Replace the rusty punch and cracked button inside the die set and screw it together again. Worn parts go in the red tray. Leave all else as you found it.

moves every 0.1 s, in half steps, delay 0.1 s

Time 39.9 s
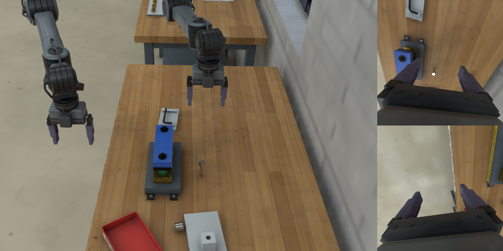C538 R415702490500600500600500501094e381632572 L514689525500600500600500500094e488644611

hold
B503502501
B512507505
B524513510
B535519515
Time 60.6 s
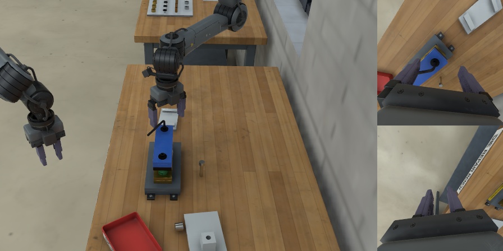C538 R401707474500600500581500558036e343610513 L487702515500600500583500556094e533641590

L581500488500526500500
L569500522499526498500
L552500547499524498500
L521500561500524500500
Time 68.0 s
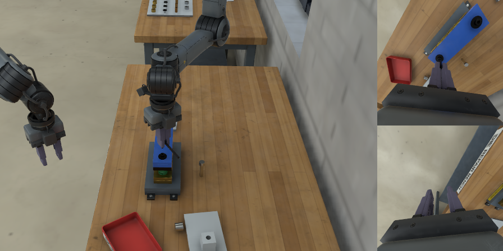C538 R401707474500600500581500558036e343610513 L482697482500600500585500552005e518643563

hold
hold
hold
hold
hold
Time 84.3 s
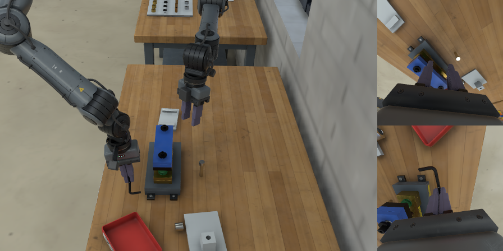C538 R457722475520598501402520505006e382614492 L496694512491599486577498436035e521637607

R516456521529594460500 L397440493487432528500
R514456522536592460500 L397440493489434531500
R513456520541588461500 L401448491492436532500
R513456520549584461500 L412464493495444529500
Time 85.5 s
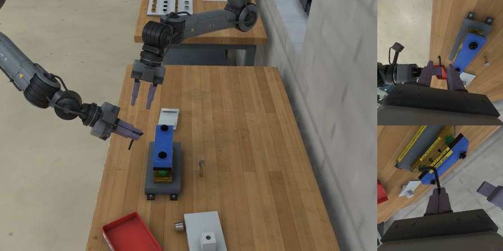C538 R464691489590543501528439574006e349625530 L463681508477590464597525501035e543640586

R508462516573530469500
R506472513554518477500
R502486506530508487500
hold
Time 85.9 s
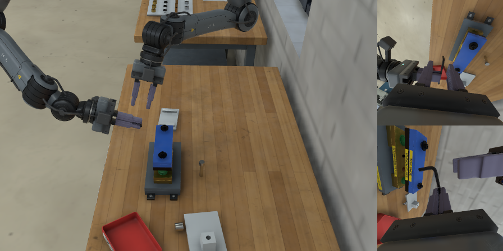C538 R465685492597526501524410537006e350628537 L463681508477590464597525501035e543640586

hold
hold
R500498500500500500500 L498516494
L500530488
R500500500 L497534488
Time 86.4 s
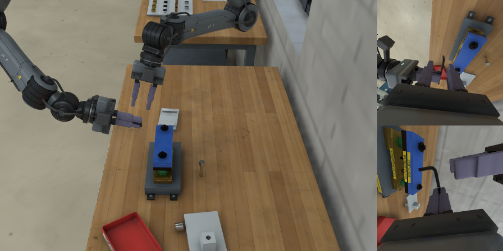C538 R466685492597525501523410537006e350628537 L463684507477591464597525501035e540640589

L500534488
L501532487
L500528488
L498516494
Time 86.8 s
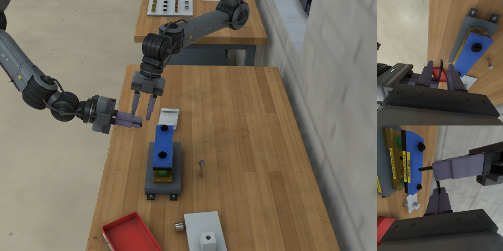C538 R466685492597525501523410537006e350628537 L463691504477590464597525501035e535641592

hold
hold
L500498500501500502464
hold
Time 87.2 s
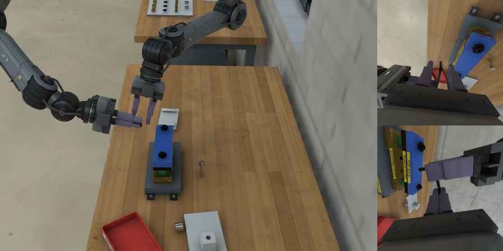C538 R466685492597525501523410537006e350628537 L463692504477591464597525501035e534641593

L500500500
hold
hold
hold
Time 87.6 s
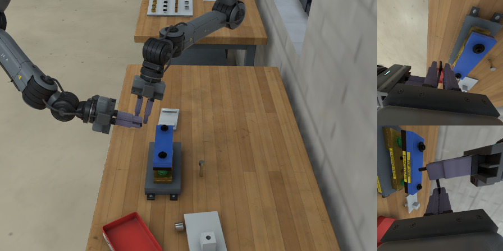C538 R466685492597525501523410537006e350628537 L463692504476591465597526501011e533641593

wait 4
R500500500500500500530
hold
hold
hold
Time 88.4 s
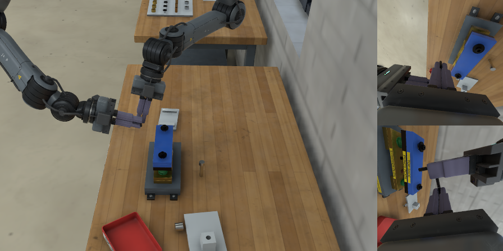C538 R466685492597526501523410537015e350628537 L463692504476591465597526501005e533641593

hold
hold
R484496501
R457490500
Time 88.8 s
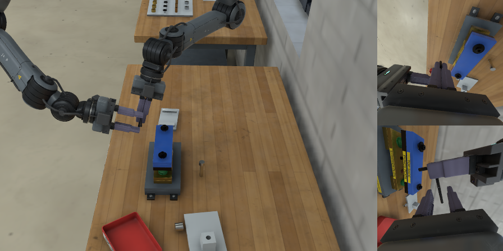C538 R465685492597525501523410537036e349627537 L463692504476591465597526501005e533641593

R430494496499500510500
R416506488499500524500e443450494
R403526475499500546500 L504500492501506494500
R389546465500500569500 L515500478505520485500
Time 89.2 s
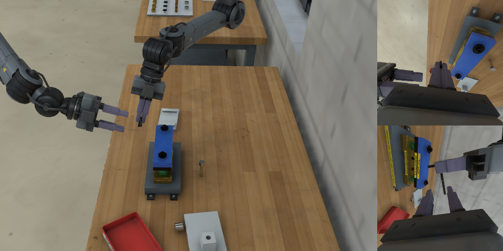C538 R449685491592539501536414537036e338617536 L463692504476591465597525500005e533641592

R382558458500500584500 L529498460510538475500
R375562455500500591500 L541498446514556467500
R373562456501500593500 L549500439519566466500
R376558457500500591500 L549504439522568469500
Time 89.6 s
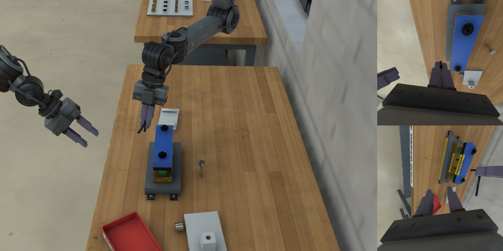C538 R422698482551586500580452537036e336610525 L470692494486597479595507468005e521644582

R395546464498498578500 L543508445523562473500
R425530473498498556500 L537514454518550481500
R457516485500500533500 L524524470514534488500
R483508497501500516500 L513532487507518493500
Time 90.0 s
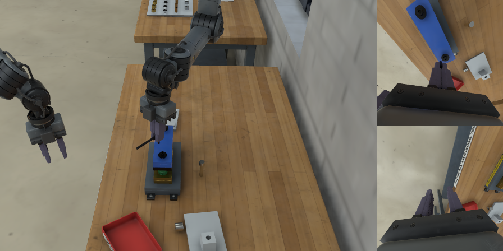C538 R402706474504600499593497537036e343613516 L479695483498600498573500432005e513644567

L507526496
L502512499500502500500
L497502499
hold
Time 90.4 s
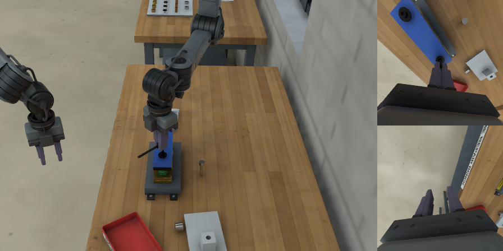C538 R401707474500600500593500537036e344613515 L480699482500600500569500428005e513644565

hold
L501504502
L500508500499500498500
L500508500
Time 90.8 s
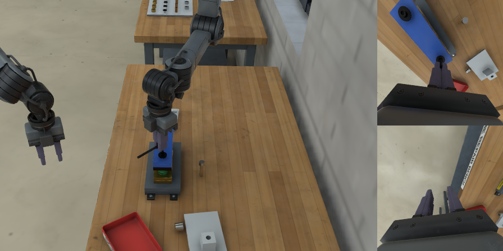C538 R401707474500600500593500537036e344613515 L480700482501600500569499428005e514644565

L500506500
L500506500
L500508500
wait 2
L500506500
L500504500
L502502499
hold
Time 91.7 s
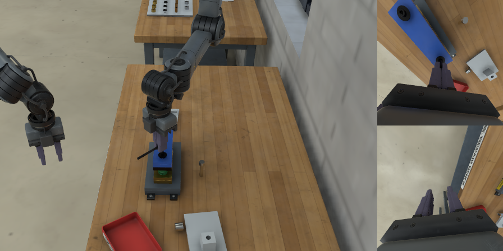C538 R401707474500600500593500537036e344613515 L480700482501600500569499428005e514644565

L501502497
hold
hold
L502504499
L502506499
L502508499
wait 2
L502504499
L500500500497502499500
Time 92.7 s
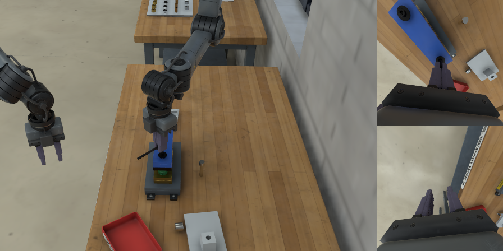C538 R401707474500600500593500537036e344613515 L480700482501600500569500428005e514644565

L500500500497518499500
L500500500500530500500
L500502500500522500500
L500504500500506500500
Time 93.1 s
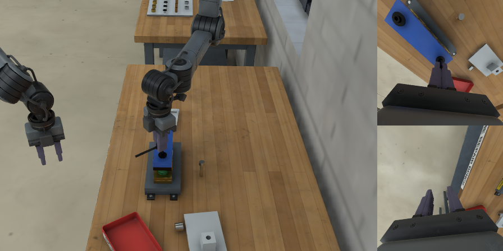C538 R401707474500600500593500537036e344613515 L480701482501600499558499418005e514644565

L502504499500490500500
L501502497500480500500
L501502497500474500500
L502502499500474500500
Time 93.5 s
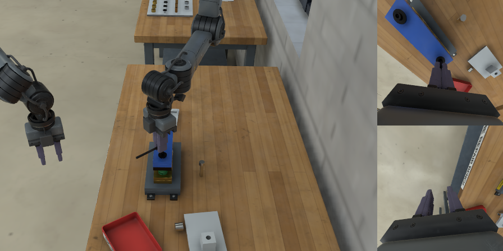C538 R401707474500600500593500537036e344613515 L480701482501600500568499426005e514644564

L502502499497474499500
L502502499497476499500
L502502499500484500500
hold
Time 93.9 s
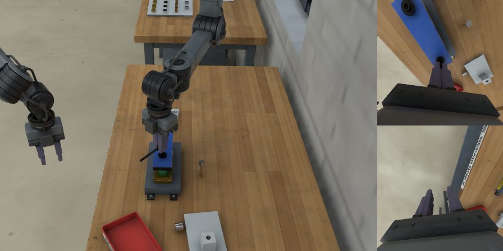C538 R401707474500600500593500537036e344613515 L480701482501600500579499438005e515644565

hold
L503502498500456500500
L505504497500412500500
L508504497499396498500
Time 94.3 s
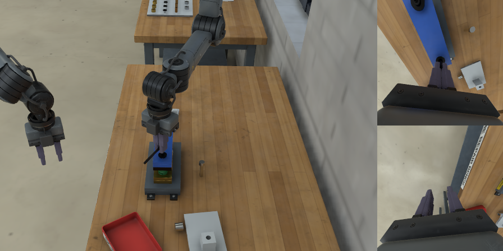C538 R401707474500600500593500537036e344613515 L480701482501600501594499467005e515644565

L506504498499394498500
L507502500497396499500
L507502500497396499500
L508502502500394500500
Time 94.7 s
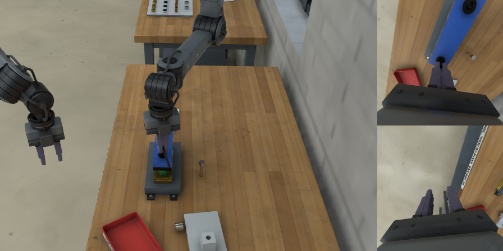C538 R401707474500600500593500537036e344613515 L482701482501600501590499544005e516644564

L507502503500394500500
L505502504499394498500
L505502504501394497500
L503502505502394499500
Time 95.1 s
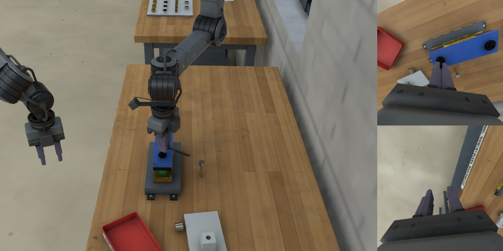C538 R401707474500600500593500537036e344613515 L482701482500600501539499592005e516644564

L503502505500396500500
L502502506499396498500
L502502506499394498500
L499502506500394500500
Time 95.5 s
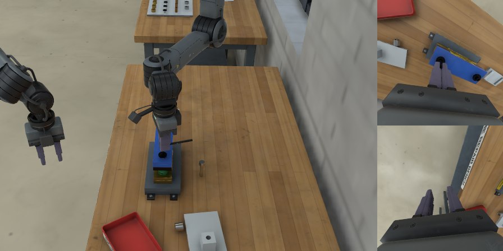C538 R401707474500600500593500537036e344613515 L482701484499600500452499588005e515643561

L496502505502396499500
L496500505502396499500e494496487
L497500502502396499500e497498499
L495500503500398500500
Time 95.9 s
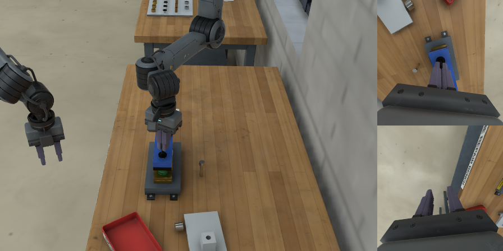C538 R401707474500600500593500537036e344613515 L481701484499600500404499527005e514642558

L496500501500404500500e496500493
L497494499502440499500
L503486501
L517472503500504500500
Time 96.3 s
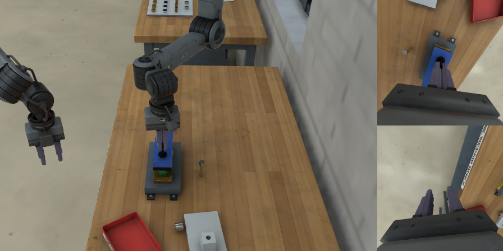C538 R401707474500600500593500537036e344613515 L481700485499600500402499481005e516642556

L536466507500516500500e562500507
L571482513500534500500e556504538
L597504520500548500500
L608518522500552500500
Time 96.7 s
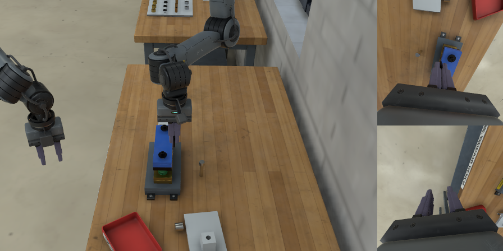C538 R401707474500600500593500537036e344613515 L495696487499600500400499505005e527643563

L612526522501552497500
L612528522501552497500
L611528520499554498500
L611528520499554498500
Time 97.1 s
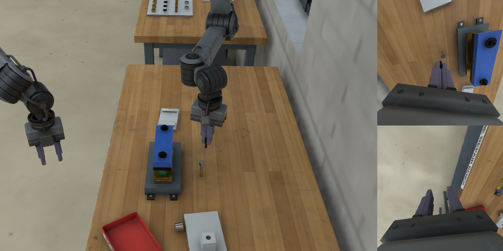C538 R401707474500600500593500537036e344613515 L520702492499600500410500544005e524644576

L604526520501550497500
L580520517502538499500
L553514511500526500500
L525506505
